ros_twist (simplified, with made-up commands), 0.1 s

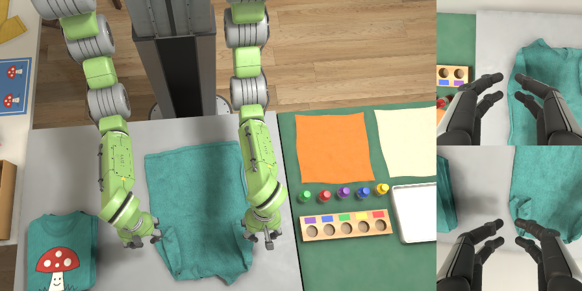R 564 -130 151, 19 3 -98, -20 98 -1, 18, tips 18 -17 146, 18 17 147, -18 18 146, -18 -17 147. L 585 202 151, 27 2 -96, 2 -100 -1, 18, tips 18 16 147, 18 -18 147, -18 -18 147, -18 18 147. Base. Camera 651 72 1179, -32 3 -95, 10 100 0

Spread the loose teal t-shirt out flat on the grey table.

right_twist: {linear: {x: 0.055, y: 0.066, z: -0.108}, angular: {x: 0.08, y: -0.41, z: -0.22}}
right_gripper: {position: 0.005}
right_thumb: {thumb_x: 0.000, thumb_y: -0.089, thumb_z: 0.048}
right_index: {index_x: 0.000, index_y: 0.143, index_z: 0.076}
right_middle: {middle_x: 0.000, middle_y: 0.147, middle_z: 0.068}
right_ring: {ring_x: 0.000, ring_y: -0.151, ring_z: 0.076}
left_twist: {linear: {x: -0.036, y: -0.067, z: -0.103}, angular: {x: 0.01, y: -0.28, z: 0.14}}
left_gripper: {position: 0.011}
left_thumb: {thumb_x: 0.000, thumb_y: -0.024, thumb_z: -0.010}
left_index: {index_x: 0.000, index_y: 0.023, index_z: -0.010}
left_middle: {middle_x: 0.000, middle_y: 0.023, middle_z: -0.010}
left_ring: {ring_x: 0.000, ring_y: -0.023, ring_z: -0.010}
cmd_vel: {linear: {x: 0.000, y: 0.000}, angular: {z: 0.00}}
